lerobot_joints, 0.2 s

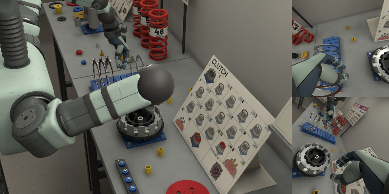R joints 120 20 54 114 18 9 -47, 453 51 193, -2 19 -98, 63 77 13, 30, tips 13 18 104, 20 60 105, 5 61 105, -8 34 56. L joints 152 61 14 106 51 -20 -12, 428 365 178, -29 -51 -81, -71 -45 54, 13, tips 13 -27 105, 20 -52 105, 6 -52 105, -8 -34 55. Torso joints 700. Base. Camera 52 -1069 1054, 26 78 -57, 95 -32 -1
{"right_j1.pos": 119.5, "right_j2.pos": 20.5, "right_j3.pos": 53.9, "right_j4.pos": 114.4, "right_j5.pos": 18.2, "right_j6.pos": 9.0, "right_j7.pos": -46.6, "right_grip.pos": 37, "right_thumb_x.pos": 12.7, "right_thumb_y.pos": 18.2, "right_thumb_z.pos": 104.3, "right_index_x.pos": 19.6, "right_index_y.pos": 60.1, "right_index_z.pos": 105.1, "right_middle_x.pos": 5.1, "right_middle_y.pos": 60.6, "right_middle_z.pos": 105.0, "right_ring_x.pos": -8.3, "right_ring_y.pos": 33.9, "right_ring_z.pos": 55.9, "left_j1.pos": 151.5, "left_j2.pos": 60.5, "left_j3.pos": 14.3, "left_j4.pos": 106.2, "left_j5.pos": 50.7, "left_j6.pos": -19.9, "left_j7.pos": -11.7, "left_grip.pos": 16, "left_thumb_x.pos": 12.7, "left_thumb_y.pos": -26.7, "left_thumb_z.pos": 104.6, "left_index_x.pos": 19.7, "left_index_y.pos": -52.0, "left_index_z.pos": 105.4, "left_middle_x.pos": 5.8, "left_middle_y.pos": -52.0, "left_middle_z.pos": 104.8, "left_ring_x.pos": -8.4, "left_ring_y.pos": -33.8, "left_ring_z.pos": 55.2, "t1.pos": 699.8, "forward.pos": 0.0, "left.pos": 0.0, "turn_left.pos": 0.0}

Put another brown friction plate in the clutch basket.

{"right_j1.pos": 119.5, "right_j2.pos": 20.5, "right_j3.pos": 53.9, "right_j4.pos": 114.4, "right_j5.pos": 18.2, "right_j6.pos": 9.0, "right_j7.pos": -46.6, "right_grip.pos": 37, "right_thumb_x.pos": 12.8, "right_thumb_y.pos": 18.4, "right_thumb_z.pos": 104.2, "right_index_x.pos": 19.6, "right_index_y.pos": 60.1, "right_index_z.pos": 105.0, "right_middle_x.pos": 5.1, "right_middle_y.pos": 60.6, "right_middle_z.pos": 104.8, "right_ring_x.pos": -8.4, "right_ring_y.pos": 34.7, "right_ring_z.pos": 55.4, "left_j1.pos": 158.0, "left_j2.pos": 62.6, "left_j3.pos": 10.2, "left_j4.pos": 108.9, "left_j5.pos": 51.4, "left_j6.pos": -15.0, "left_j7.pos": -20.3, "left_grip.pos": 16, "left_thumb_x.pos": 12.7, "left_thumb_y.pos": -26.2, "left_thumb_z.pos": 103.9, "left_index_x.pos": 19.6, "left_index_y.pos": -52.1, "left_index_z.pos": 105.1, "left_middle_x.pos": 5.8, "left_middle_y.pos": -52.1, "left_middle_z.pos": 104.6, "left_ring_x.pos": -8.4, "left_ring_y.pos": -34.0, "left_ring_z.pos": 55.4, "t1.pos": 699.8, "forward.pos": 0.0, "left.pos": 0.0, "turn_left.pos": 0.0}
